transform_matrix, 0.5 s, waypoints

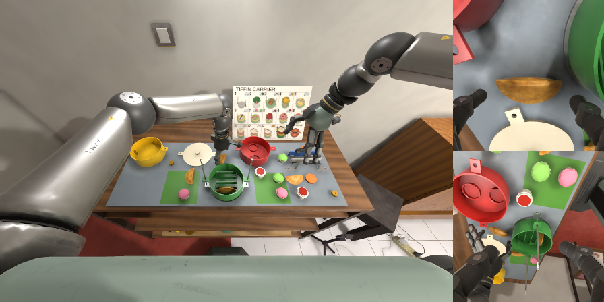R 505 -245 283, -3 38 -92, -97 -24 -6, 70, tips 0 -45 145, 23 102 129, 0 43 147, -23 103 129. L 598 19 61, 0 0 -100, -92 40 0, 95, tips 0 57 145, 23 -101 130, 0 -56 147, -23 -102 130. Base. Head 0 52. Camera 131 -2 700, 61 0 -79, 0 -100 0
right matrix: 0.250 -0.968 -0.035 0.505 -0.892 -0.244 0.380 -0.245 -0.376 -0.064 -0.924 0.283; gripper: 0.070; thumb: 0.000 -0.045 0.145; index: 0.023 0.102 0.129; middle: 0.000 0.043 0.147; ring: -0.023 0.103 0.129
left matrix: -0.398 -0.918 0.002 0.598 -0.918 0.398 0.002 0.019 -0.003 0.000 -1.000 0.061; gripper: 0.095; thumb: 0.000 0.057 0.145; index: 0.023 -0.101 0.130; middle: 0.000 -0.056 0.147; ring: -0.023 -0.102 0.130
base: 0.000 0.000 0.000
head: -0.001 0.907

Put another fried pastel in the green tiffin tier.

right matrix: 0.250 -0.968 -0.035 0.505 -0.892 -0.244 0.380 -0.245 -0.377 -0.064 -0.924 0.283; gripper: 0.069; thumb: 0.000 -0.044 0.145
left matrix: -0.398 -0.917 0.002 0.598 -0.917 0.398 0.003 0.019 -0.003 -0.001 -1.000 0.027; gripper: 0.096; index: 0.023 -0.103 0.129; ring: -0.023 -0.104 0.129
head: 0.001 0.907
